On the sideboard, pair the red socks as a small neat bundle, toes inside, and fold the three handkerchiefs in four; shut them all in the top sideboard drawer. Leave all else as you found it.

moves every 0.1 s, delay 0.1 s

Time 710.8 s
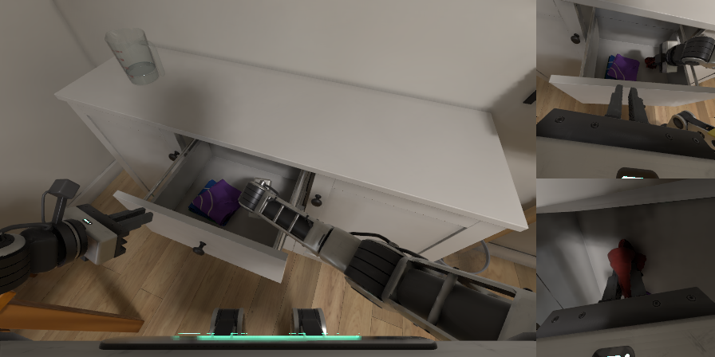C554 R499660342509587548484549414015e545591269 L436608303537567564587500450012e371525235 E500554

R499505496499500500500
R499505495498500500500
R499504495497500501500
R499504495
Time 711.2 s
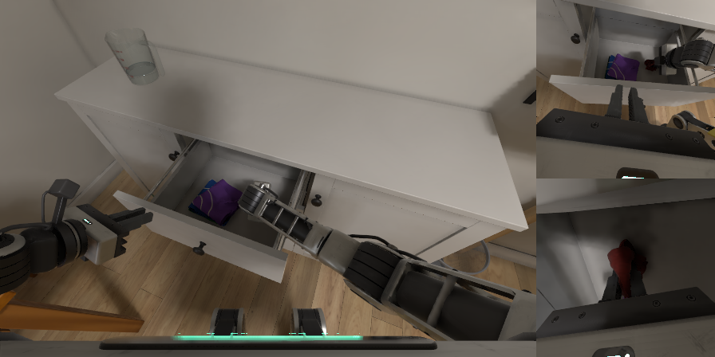C554 R498662340509588546484547413015e544592268 L436608303537567564587500450012e371525235 E500554

R499503497499500500500
hold
hold
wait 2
R500499499499500500510
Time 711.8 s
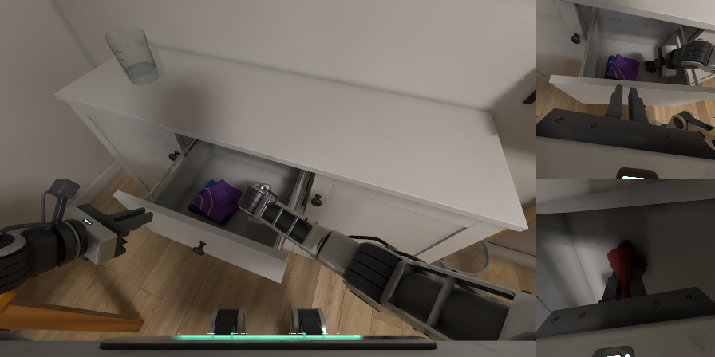C554 R498663339508589545484546413015e544592268 L436608303537567564587500450012e371525236 E500554

R500499498499500500520
R500499498
R500498498499500500513
R500497497
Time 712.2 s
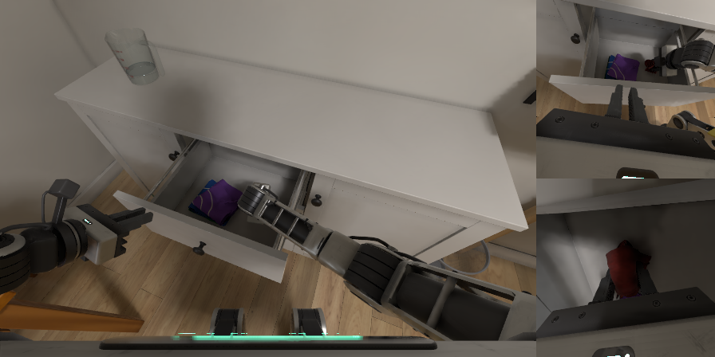C554 R498662338508589544484545412047e544592267 L436608303537567564587500450012e371525235 E500554

R499496496500500500514
R499496496500500500500
R499496496500500500513
R500495496
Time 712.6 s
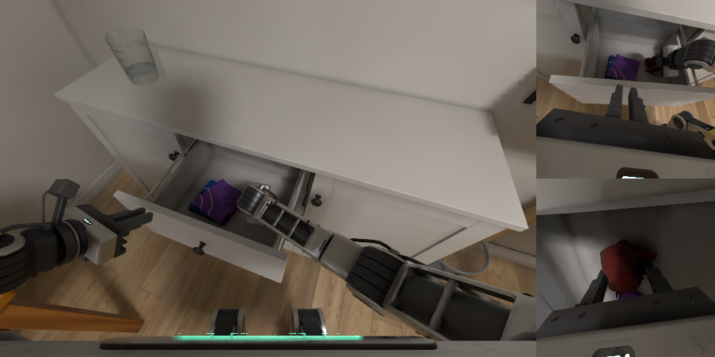C554 R498661337508590544484545412074e545593266 L436608303537567564587500450012e371525235 E500554

R500495497499500500500
R499497498
hold
hold
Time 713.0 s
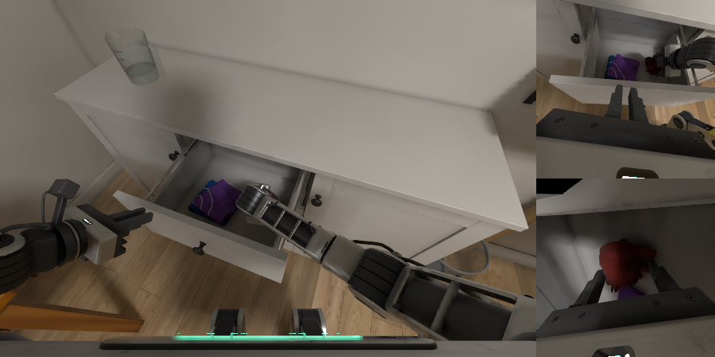C554 R497659336508590543484544412075e546593266 L436608303537567564587500450012e371525235 E500554

hold
R500495498500500500503
R500490496500500500505
R500488495e507502499
R499489495499500500503
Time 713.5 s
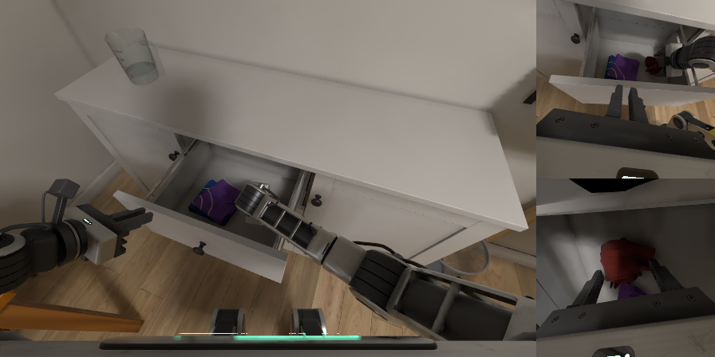C554 R497657335508590543484544412080e546594265 L436608303537567564587500450012e371525235 E500554

R499489495
R499488495
R499488495
R499487495499500500500
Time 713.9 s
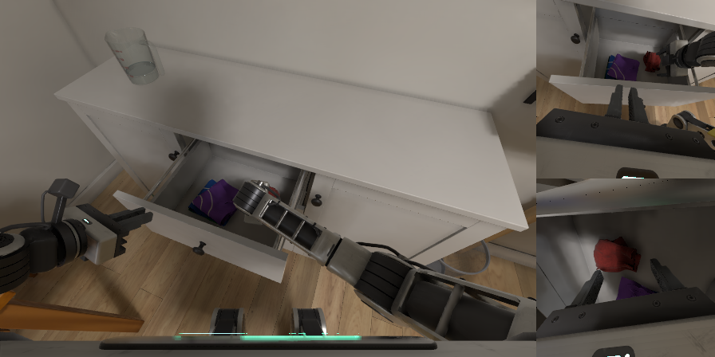C554 R497652332508590542484543411083e548594264 L436608303537567564587500450012e371525235 E500554

R500482495498499501500
R501476495497497501503
R502473495497496500500e508498504
R502473495497496500500e508498506
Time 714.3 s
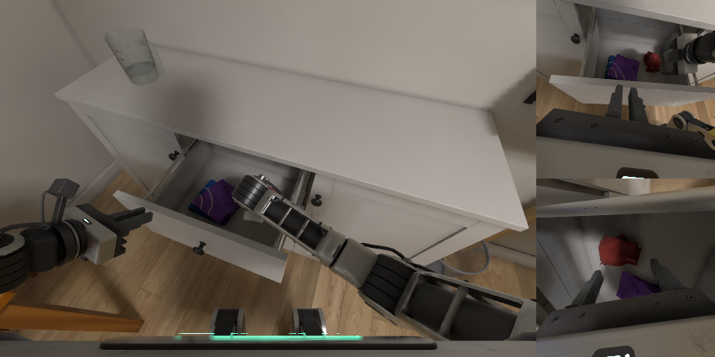C554 R497644330506591540485541410086e550595264 L436608303537567564587500450012e371525235 E500554

R502473495497496500500e506498505
R502473494497496500500e504498505
R501472495497496500500
R501475496497496500500
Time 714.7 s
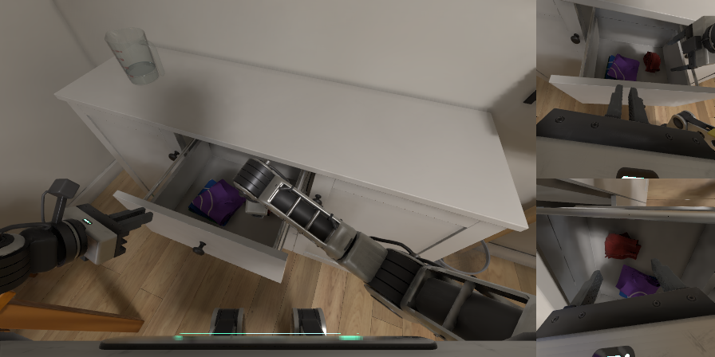C554 R497632328504593537491537407086e553594266 L436608303537567564587500450012e371525235 E500554

R501484497
hold
hold
hold
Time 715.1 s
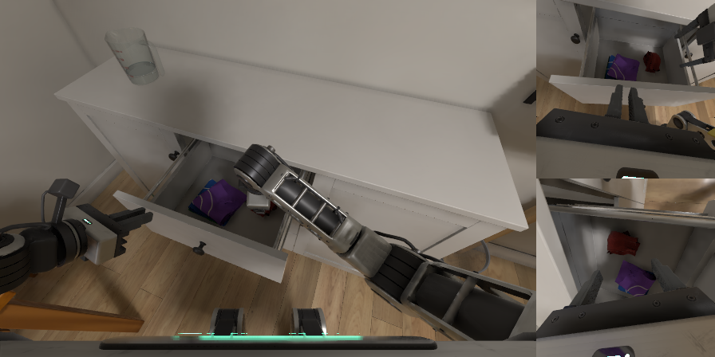C554 R498625326502594534494534406086e553593267 L436608303537567564587500450012e371525235 E500554

hold
R503491499499494500500
R506482497498488500500
R508478497497486500500
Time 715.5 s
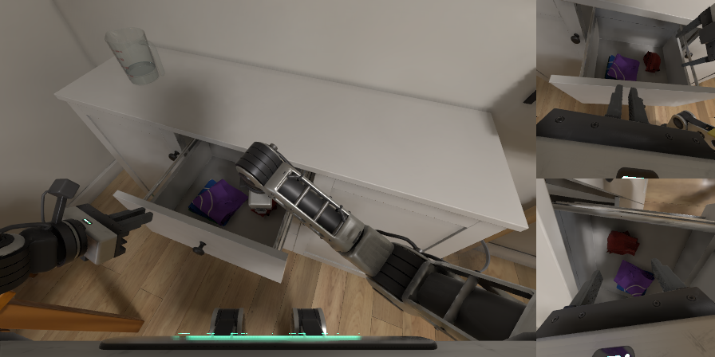C554 R499622326500594533499533406086e554593268 L436608303537567564587500450012e371525235 E500554

R508478497497486499503
R508478497497486499500
R508478496497486499500e511493511
R508478496497486499500e511492512
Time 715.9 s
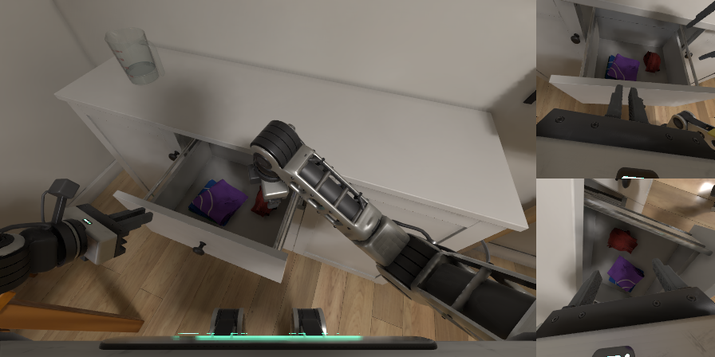C554 R502613325494596529520529406089e558591271 L436608303537567564587500450012e371525235 E500554

R507480497497487500500
R504488498498492500500
R502496499
hold
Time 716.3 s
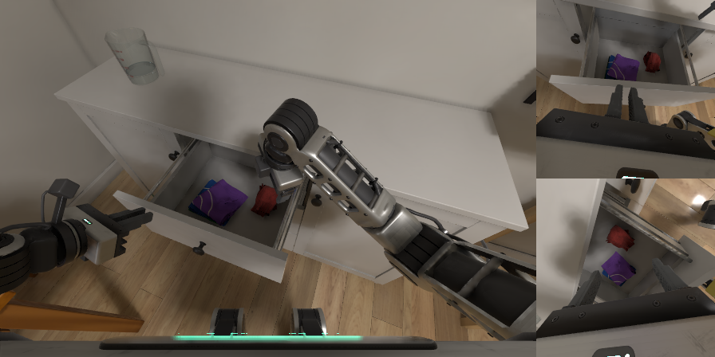C554 R505606323491597525534526410089e562589275 L436608303537567564587500450012e371525235 E500554

hold
R513496497500494497503 L503506499
R526492493501486493504e527492506 L506512498501499500500
R532490491501483492500e539484511 L507515498501498499500
R531490491501483492500e543478513 L507516498501498499500
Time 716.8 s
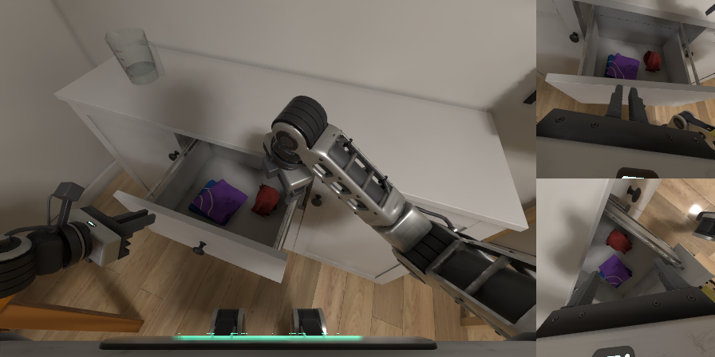C554 R510604322493597524544525414093e567587276 L438610303537567565587500451012e371528236 E500554

R531490491501484492500e543474512 L507516498
R531491491500484492503e541471509 L507515498501499500500
R531491491500483492500e540469507 L507515498501498500500
R531490491501483492500e539467504 L507515498
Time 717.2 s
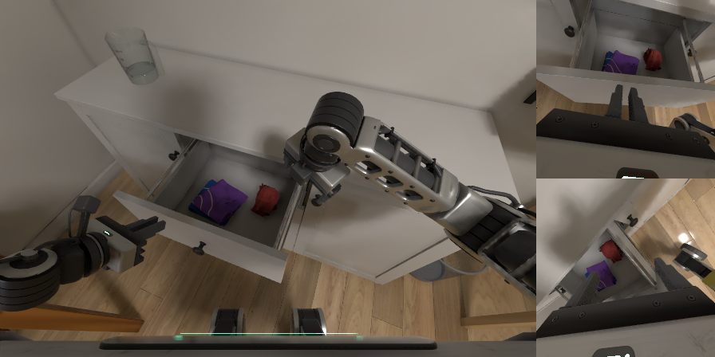C554 R523600318499597525566520427096e586577280 L441617302536565567588500453012e371536239 E500554

R531490491501484492500e537465501 L506515497501499499500
R531490491500484492503e535465497 L506515497501499499500
R532490490500484492500e531472491 L507515498501498500500
R532490491501483492500e527478486 L507515498
